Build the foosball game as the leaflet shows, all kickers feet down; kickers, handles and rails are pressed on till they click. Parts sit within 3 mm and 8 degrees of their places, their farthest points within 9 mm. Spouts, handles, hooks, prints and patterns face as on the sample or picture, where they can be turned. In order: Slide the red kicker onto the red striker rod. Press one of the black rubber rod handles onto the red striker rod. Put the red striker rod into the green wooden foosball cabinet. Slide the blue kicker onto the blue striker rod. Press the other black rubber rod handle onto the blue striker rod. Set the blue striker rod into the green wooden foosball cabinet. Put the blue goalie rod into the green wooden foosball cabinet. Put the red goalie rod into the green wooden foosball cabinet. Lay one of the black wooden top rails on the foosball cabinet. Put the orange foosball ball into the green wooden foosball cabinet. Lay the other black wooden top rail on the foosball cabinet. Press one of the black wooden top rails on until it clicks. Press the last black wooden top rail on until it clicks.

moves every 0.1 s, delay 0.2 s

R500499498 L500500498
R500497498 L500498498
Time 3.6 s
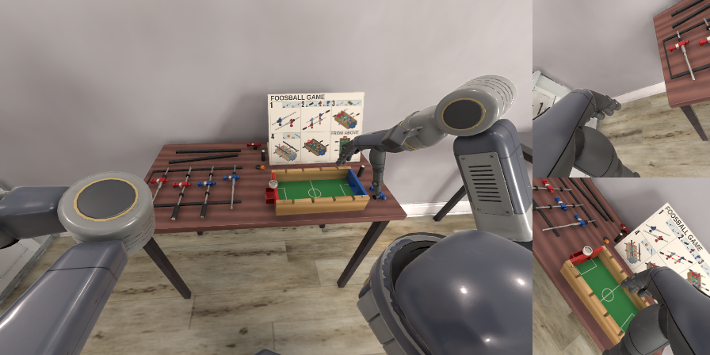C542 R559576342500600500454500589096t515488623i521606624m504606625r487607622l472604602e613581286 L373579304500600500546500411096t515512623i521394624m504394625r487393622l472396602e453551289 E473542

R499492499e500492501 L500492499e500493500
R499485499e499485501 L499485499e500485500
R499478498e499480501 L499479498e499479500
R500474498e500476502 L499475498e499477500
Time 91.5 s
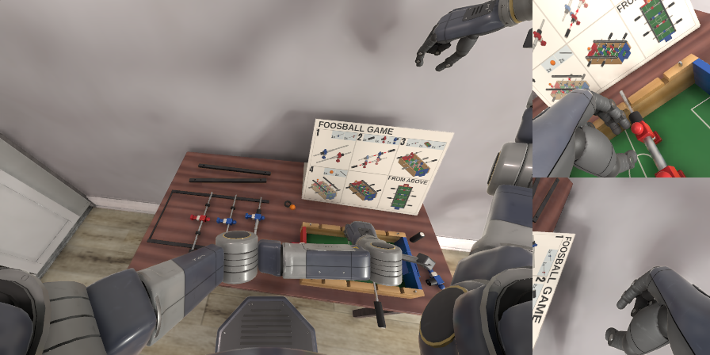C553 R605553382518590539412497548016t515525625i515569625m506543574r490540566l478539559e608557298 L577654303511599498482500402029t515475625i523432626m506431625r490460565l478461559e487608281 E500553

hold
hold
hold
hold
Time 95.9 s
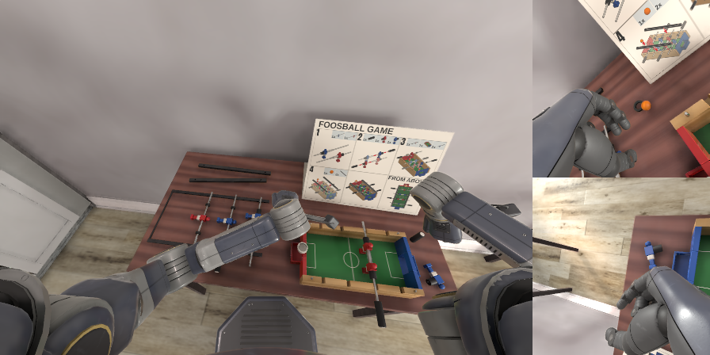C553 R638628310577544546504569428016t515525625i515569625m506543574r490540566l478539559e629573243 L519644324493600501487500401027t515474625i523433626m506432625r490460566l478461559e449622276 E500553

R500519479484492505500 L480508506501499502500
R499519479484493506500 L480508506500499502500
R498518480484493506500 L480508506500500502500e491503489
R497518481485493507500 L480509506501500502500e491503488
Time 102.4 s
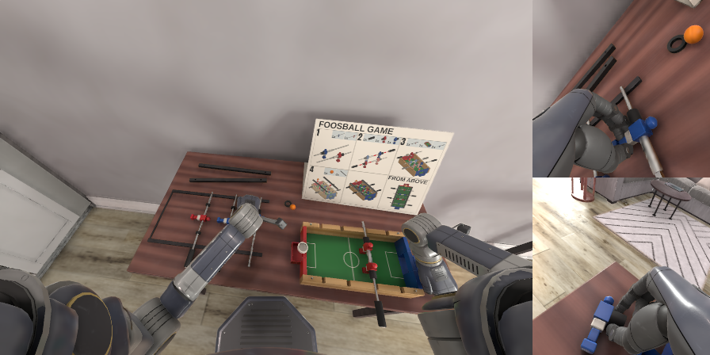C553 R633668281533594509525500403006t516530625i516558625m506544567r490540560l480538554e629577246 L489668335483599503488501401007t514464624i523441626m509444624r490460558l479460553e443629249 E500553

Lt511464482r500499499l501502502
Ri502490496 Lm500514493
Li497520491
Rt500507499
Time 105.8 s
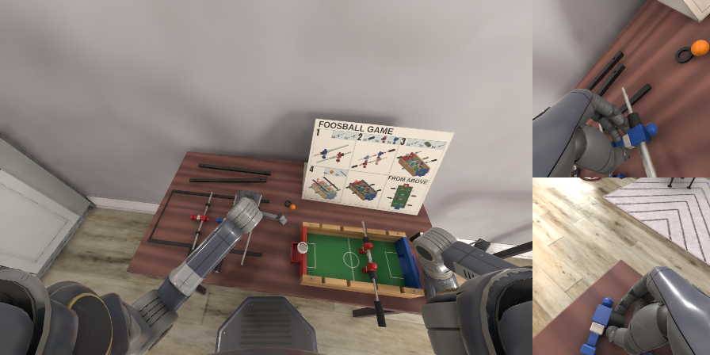C553 R636668279536589528524519405007t515528625i516556624m506544567r490540560l480538554e629572236 L489660335483599502488500401006t509466624i525445625m505445623r490458557l479462554e441628252 E500553

Rt500498500i500501500l501500500
Rt500497500i499503500l501500500
Rt500497500i499504500
Rt500496499i499509500m500500502r500500502l500500501
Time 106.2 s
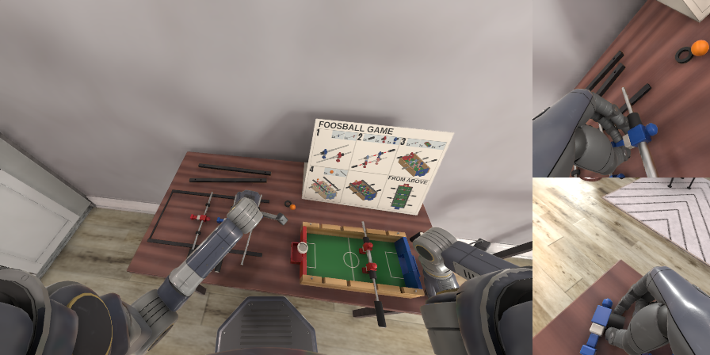C553 R636668279536589527524519405010t515525625i516557625m506544567r490540560l479538555e629572236 L489660335483599502488500401006t509466624i525445625m505445623r490458557l479462554e441629252 E500553

Rt500499499i499511500l500500502
Rt500501500i499512501m500501503
Rt500503500i499511501m500501503r500500502l500500502
Ri499510502m500500502r500500502
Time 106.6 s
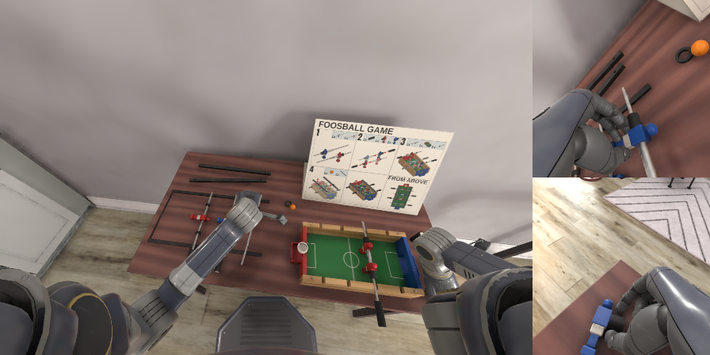C553 R636668279536589527524519405016t515522625i516564624m506544569r490540561l479538556e629572236 L489660335483599502488500401006t509466624i525445625m505445623r490458557l479462554e441629252 E500553

Ri499509501m500500502
Rm500500502r500500502l500500501
Ri498508502m500500502r500500502
Rl500501501
Ri498508502m500499501r500500502
Rm500499501l500501501
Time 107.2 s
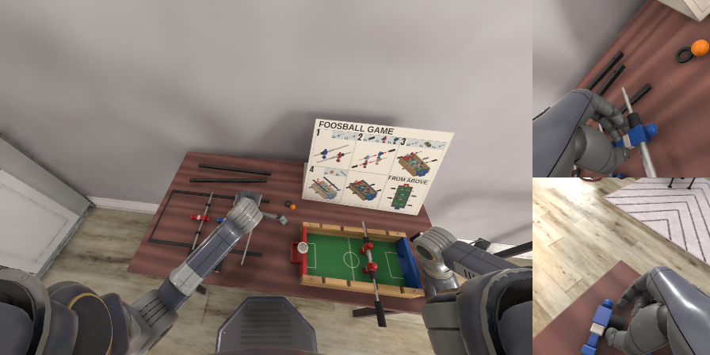C553 R636667279536589527525519405016t515525625i515568625m506544573r490540565l479538558e630572236 L489660334483599502488500401006t509466624i525445625m505445623r490458557l479462554e441629253 E500553

hold
R500502499498500500500m500500501
R499503500495500500500
R499503501490500501500
R499503503485500501500
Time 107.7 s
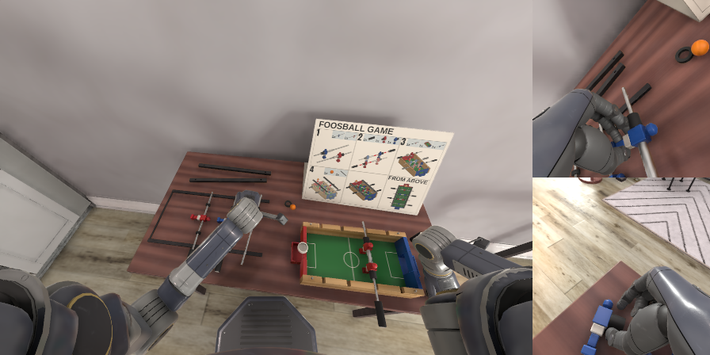C553 R636667280537590525525517405015t515525625i515568625m506543574r490540566l478539559e630572237 L489660335483599502488500401006t509466624i525445625m505445623r490458557l479462554e441629253 E500553

R499503504484500501500
R498503504485500500500
R498504502488500500500i499501500
R499506500i501494499
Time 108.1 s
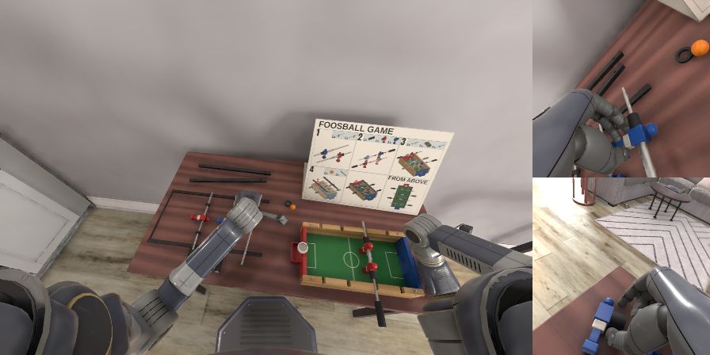C553 R636668280536593506525497403018t515525625i514574626m506543574r490540566l478539559e629574248 L489660334483599502488500401006t509466624i525445625m505445623r490458557l479462554e441629252 E500553

R501507499497500501500i501493499
hold
R501507498499500500500t497498500
hold
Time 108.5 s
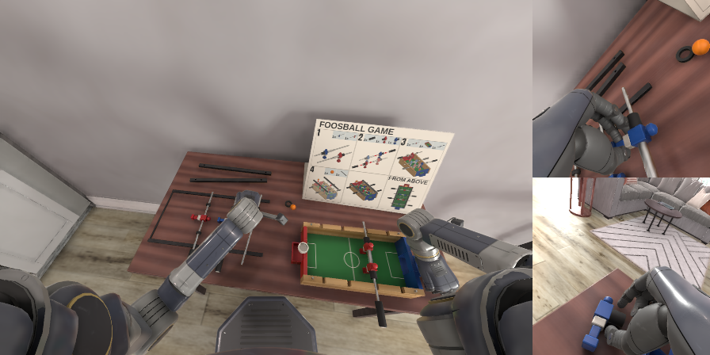C553 R636668281536593499525489404015t517527624i515570626m506543574r490540566l478539559e629576254 L489660335483599503488501401006t509466624i525445625m505445623r490458557l479462554e442629253 E500553

Rt496497501
R501505498t497501501i500495500
R502502498t498501501
R502501498t498503500i500495500
Rt499504500i501494500
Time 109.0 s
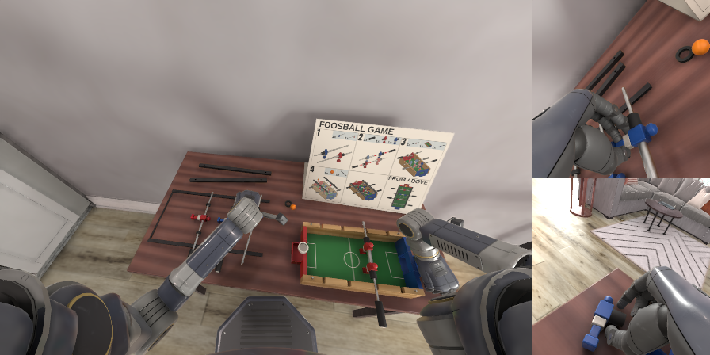C553 R636668281536593499526489404014t517527624i515568626m506543574r490540566l478539559e629576254 L489660335483599502488500401006t509466624i525445625m505445623r490458557l479462554e441629253 E500553

Rt499505500i500494500
Ri500494500
Rt499505500i500494500
Rt500505498i501495498r500500499
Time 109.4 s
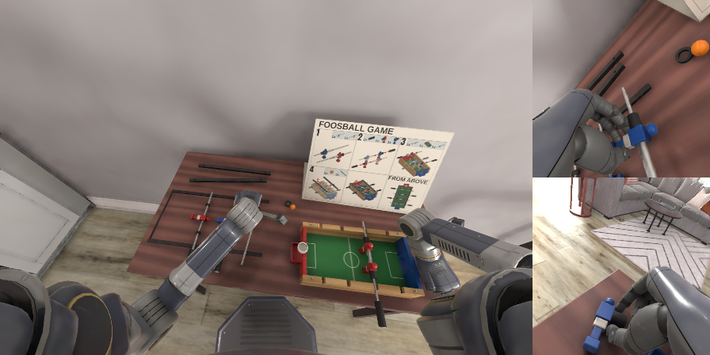C553 R636667281536593499525489404008t516529625i516561626m506543574r490540566l478539559e628576254 L489660334483599502488500401006t509466624i525445625m505445623r490458557l479462554e441628252 E500553

Rt500509497i502491496m500500497r500500497l500500498
Rt500514496i502487495l501500497
Ri502488496m500500497r500500497
Rt500513496i502489496
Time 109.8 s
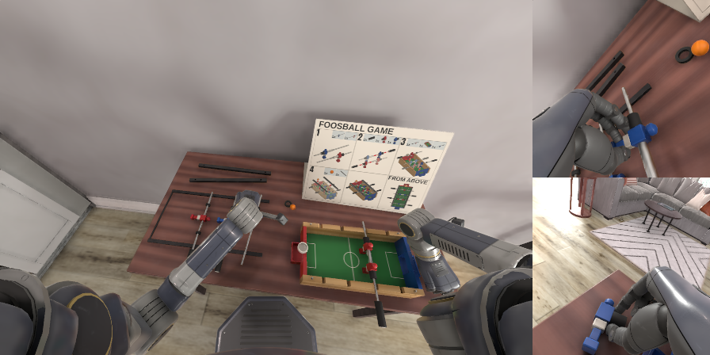C553 R636668281536593498525488404006t516530624i516559625m506544574r491540565l478539559e628576254 L489660334483599502488500401006t509466624i525445625m505445623r490458557l479462554e441629252 E500553

Rt500510497l501499498
hold
hold
hold
hold
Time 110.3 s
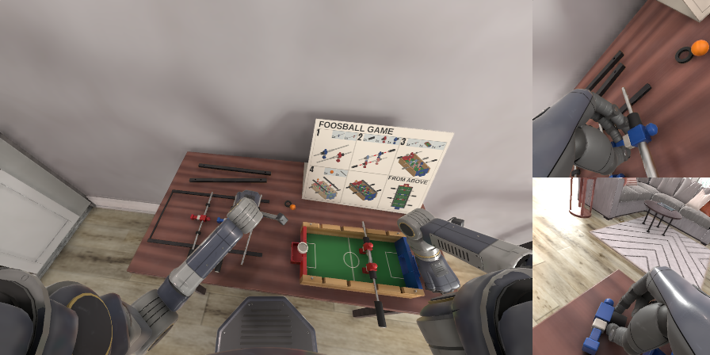C553 R636668281536593498525488404006t516530624i516558625m506544571r491540562l480538555e628576254 L489660334483599502488500401006t509466624i525445625m505445623r490458557l479462554e441629252 E500553

Rt500508498
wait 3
R500499499
R500495499t500507499
R499489499t500507498
R498483499i501491497
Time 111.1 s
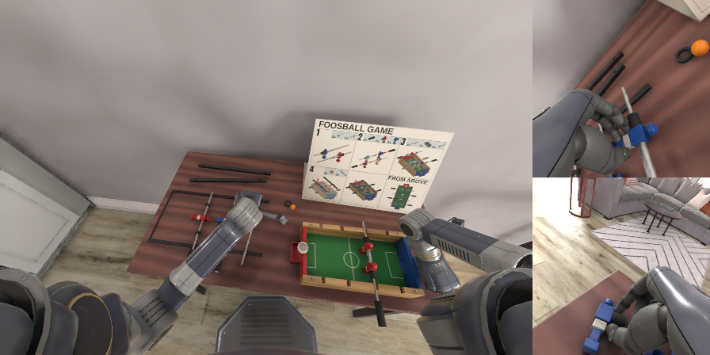C553 R636667281536593498525488404006t516529624i517558625m506544571r491540562l480538555e628576254 L489660334483599502488500401006t509466624i525445625m505445623r490458557l479462554e441628252 E500553

R499483499t501509498
R500486498
R499493499
hold
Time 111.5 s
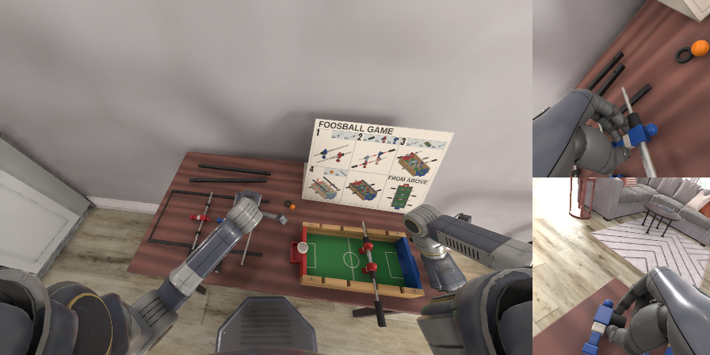C553 R636661281536593498525488404007t515528625i516556625m506544571r491540562l480538555e629572253 L489660334483599502488500401006t509466624i525445625m505445623r490458557l479462554e441629252 E500553

hold
R499499499
hold
L499498499500502502500
L500497499500503504500
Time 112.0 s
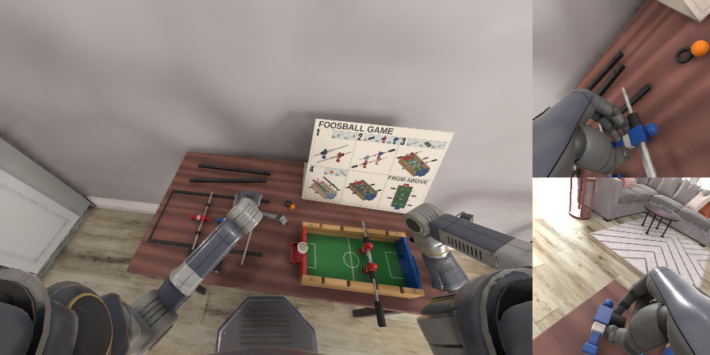C553 R635660281536593498525488404007t516528625i516557625m506544571r491540562l480538555e629571252 L489660334483599502488500401006t509466624i525445625m505445623r490458557l479462554e441629252 E500553

L500496499499506506500
L500494499499508508500
L501492499499510511500
L501491499498512513500
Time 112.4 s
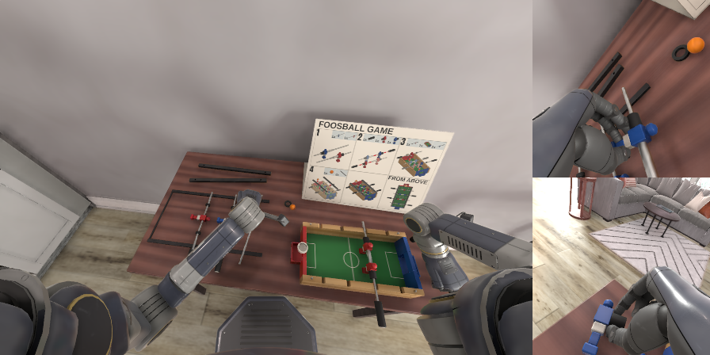C553 R636660281536593498525488404007t516528625i516557625m506544571r491540562l480538555e630571252 L489659334478597503483499401006t509466624i525445625m505445623r490458557l479462554e440628255 E500553

L501492499498513513500
L501492498499513513500
L501492498499513513500
L501493498498512513500
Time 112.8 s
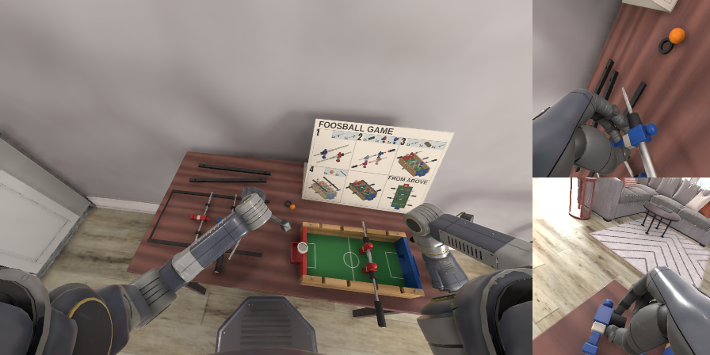C553 R636660281536593498525488404007t516528625i516557625m506544571r491540562l480538555e630571252 L489655335461592506467492406006t509466624i525445625m505445623r490458557l479462554e438625264 E500553

L500493498498512513500e498491521
R499498500 L500494498499513513500
R496494501502501501500 L500494499499513513500
R492488502504503502500 L500494498498512514500
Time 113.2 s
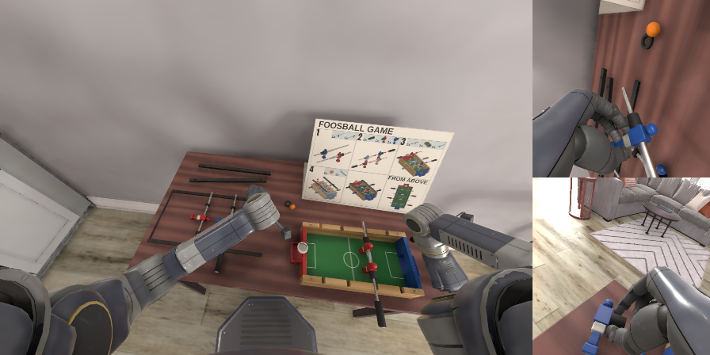C553 R636660281536593498525488404007t516528625i516557625m506544571r491540562l480538555e629571252 L489652334445582513452481414006t509466624i525445625m505445623r490458557l479462554e437622272 E500553

R486479505506504504500 L501494497498512514500
R481472508508506506500e504479494 L501495498499513513500
R474466511510507508500e504473495 L500495498499513513500
R467463513511508509500e503471496 L499496498498512513500
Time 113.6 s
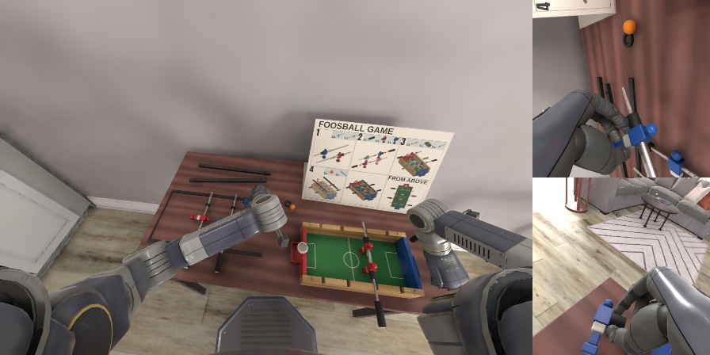C553 R632655282532595502522494403007t516528625i516557625m506544571r491540562l480538555e630568249 L489649334432569523442468425006t509466624i525445625m505445623r490458557l479462554e437619279 E500553

R463465513511509511500e501475497 L499496498498512513500
R461468514510510512500e501485495 L499496497499513513500
R459472514510510512500e500497495 L499496497499513513500
R457474514509510513500e501502495 L499497498498512513500
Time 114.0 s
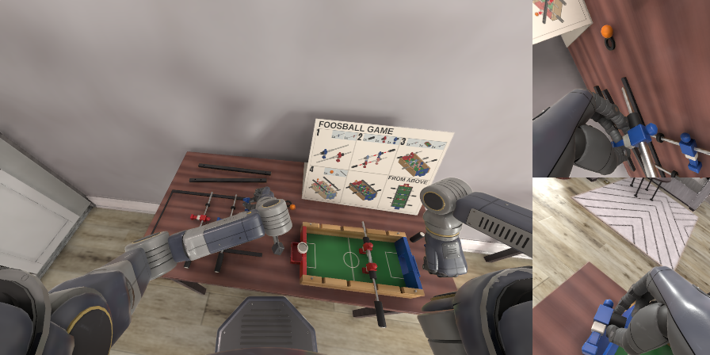C553 R618640288520597513510512401007t516528625i516557625m506544571r491540562l480538555e632557247 L489647334425555536436453438006t509466624i525445625m505445623r490458557l479462554e437616283 E500553

R455477515509510514500e500506499 L500497498498512513500
R454480515508510514500e500509502 L499497498499513513500
R453482515508510514500 L499497498499513513500
R452484515508510514500 L498498497499512513500
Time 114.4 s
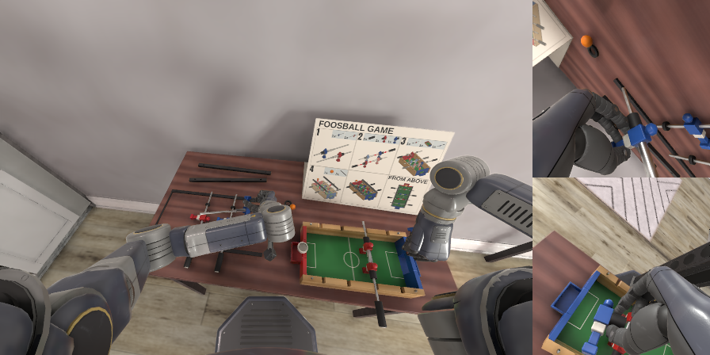C553 R599628295504597525491525404007t516528625i516557625m506544571r491540562l480538555e632556246 L489644334423541550437439452006t509466624i525445625m505445623r490458557l479462554e437613288 E500553

R452485514507510514500e499514508 L498498497498512513500
R452486514507510514500e498514510 L498498498498512513500
R451487514507510514500e495523513 L499498498499513513500
R451488514506510513500e495527514 L499499498499513513500
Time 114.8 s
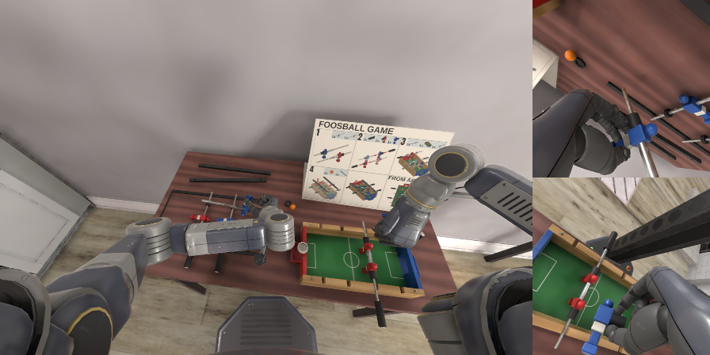C553 R578621303489593536470532410007t516528625i516557625m506544571r491540562l480538555e631561248 L489643334428527564443426466006t509466624i525445625m505445623r490458557l479462554e437611291 E500553

R451488514506510514500e493523516 L498499498498512513500
R451488514506510514500e493519516 L498499498498512513500
R450488513506510514500e492517518 L497499498499513513500
R450488513506510513500e492517520 L497500497499513513500
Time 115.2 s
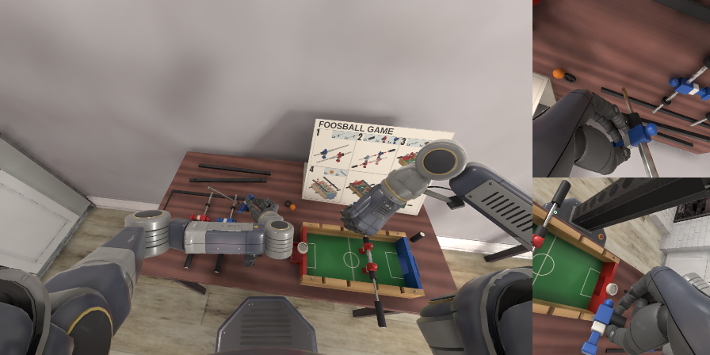C553 R556615309477585547450531419007t516528625i516557625m506544571r491540562l480538555e629571255 L489642334437514576454414478006t509466624i525445625m505445623r490458557l479462554e436607294 E500553

R450488513507511513500e490517521 L497500498499512514500
R450487514507511514500e488516522 L497500498498512514500
R451486514507510514500e485514525 L498500498498512513500
R452486513507510513500 L498501498499512512500
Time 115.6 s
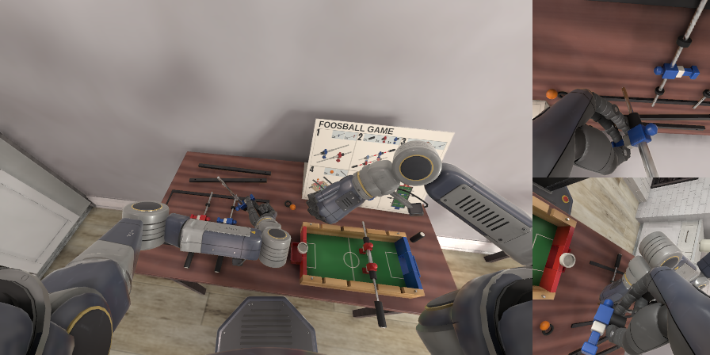C553 R534610316469575558432526431007t516528625i516557625m506544571r491540562l480538555e625578264 L489642334451504587469406487006t509466624i525445625m505445623r490458557l479462554e435603297 E500553

R452484513507510513500 L497505499499510511500
R451482513507510513500 L497509499499508509500
R452481513507510513500 L499512499499505505500
R453480513508510513500 L499513499500503503500
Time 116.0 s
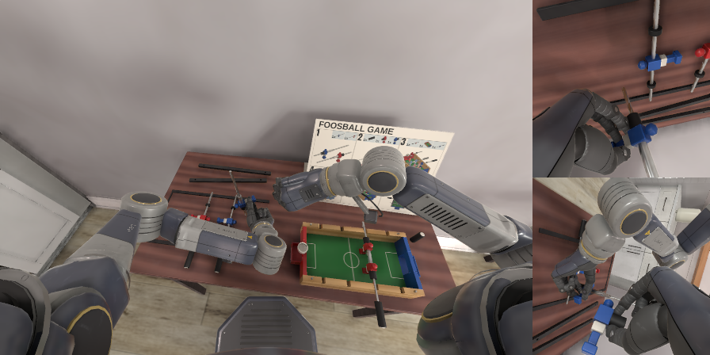C553 R512603323465563569418516445007t516528625i516557625m506544571r491540562l480538555e618584276 L489643334467499595486401494006t509466624i525445625m505445623r490458557l479462554e434600300 E500553

R457481512508509512500 L500511498
R463485510507508510500 L500507499
R472491508506506507500 L499503499
R481498505504504505500 L499501499
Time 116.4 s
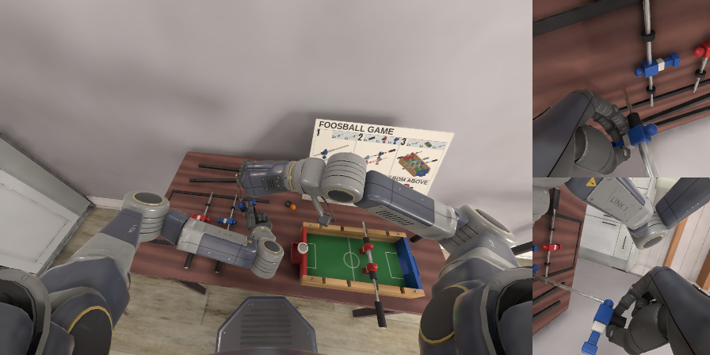C553 R492594329465549580409503458007t516528625i516557625m506544571r491540562l480538555e603594289 L489648334473497596492400495006t509466624i525445625m505445623r490458557l479462554e434600300 E500553

R490503502
R497505500502501501500
hold
hold
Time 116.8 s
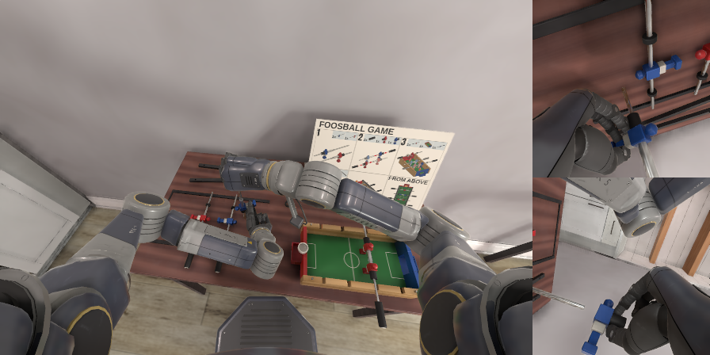C553 R483592331467542584407498464007t516528625i516557625m506544571r491540562l480538555e593601291 L489649334473497596492400495006t509466624i525445625m505445623r490458557l479462554e435600300 E500553

hold
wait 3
R500500499 L501499499
hold
L500500499
